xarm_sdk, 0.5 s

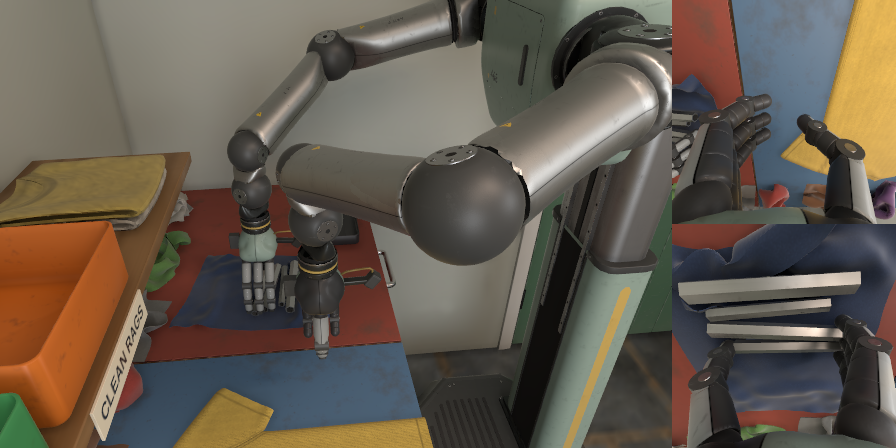R 588 -45 821, 1 3 -100, 5 100 3, 121, tips 0 -67 147, 23 65 148, 0 73 147, -23 69 147. L 471 210 906, 0 1 -100, 3 100 1, 30, tips 0 25 145, 23 -23 147, 0 -23 147, -23 -23 147. Base. Camera 477 799 1511, -5 -84 -54, -100 8 -3
right.set_servo_cartesian([587.8, -44.8, 820.9, 178.3, 0.3, 177.3])
right.set_gripper_position(819)
right.move_thumb(0.0, -66.7, 146.6)
right.move_index(23.0, 65.0, 148.4)
right.move_middle(0.0, 72.5, 146.6)
right.move_ring(-23.0, 69.1, 147.0)
left.set_servo_cartesian([470.6, 210.2, 906.3, 179.5, 0.2, 178.5])
left.set_gripper_position(200)
left.move_thumb(0.0, 24.6, 145.1)
left.move_index(23.0, -22.7, 146.6)
left.move_middle(0.0, -22.7, 146.5)
left.move_ring(-23.0, -22.7, 146.6)
base.move(0.0, 0.0, 0.0)

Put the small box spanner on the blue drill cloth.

right.set_servo_cartesian([586.2, -45.3, 819.6, 178.7, 0.1, 177.4])
right.set_gripper_position(850)
right.move_thumb(0.0, -77.6, 143.8)
right.move_index(23.0, 74.6, 145.9)
right.move_middle(0.0, 76.0, 145.4)
right.move_ring(-23.0, 78.0, 145.2)
left.set_servo_cartesian([470.7, 210.2, 906.3, 179.5, 0.2, 178.5])
left.set_gripper_position(205)
left.move_thumb(0.0, 24.8, 145.1)
left.move_index(23.0, -22.6, 146.5)
left.move_middle(0.0, -23.4, 146.5)
left.move_ring(-23.0, -23.1, 146.5)
